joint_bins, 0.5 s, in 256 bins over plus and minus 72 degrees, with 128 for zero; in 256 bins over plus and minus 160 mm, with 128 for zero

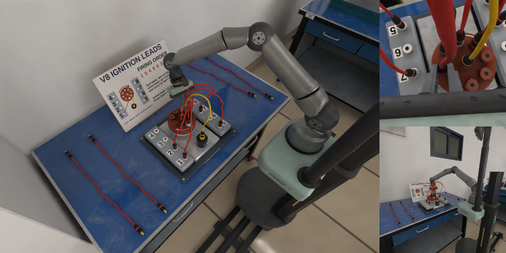R joints -3 53 34 75 -6 82 -136, 505 264 938, -52 9 -85, 18 98 0, 15. Torso joints 526. Base. Camera 12 725 1768, 41 -39 -82, -69 -72 0

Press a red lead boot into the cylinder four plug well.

128 128 128 126 128 130 128 70 128 128 128 128
